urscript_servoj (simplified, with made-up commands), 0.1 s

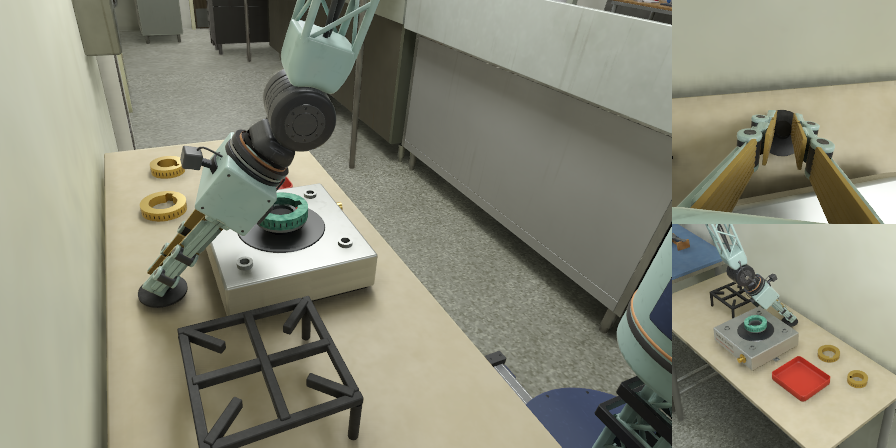R joints 25 52 110 -17 -21 8, 897 -358 44, 61 -16 -78, -26 -97 0, 24. Torso joints 143. Base. Camera 880 247 514, -35 -76 -55, -92 39 5
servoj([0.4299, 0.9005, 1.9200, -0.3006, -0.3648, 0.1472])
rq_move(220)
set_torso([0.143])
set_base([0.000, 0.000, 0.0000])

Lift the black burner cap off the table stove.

rq_move(189)
set_base([0.000, 0.000, -0.0001])
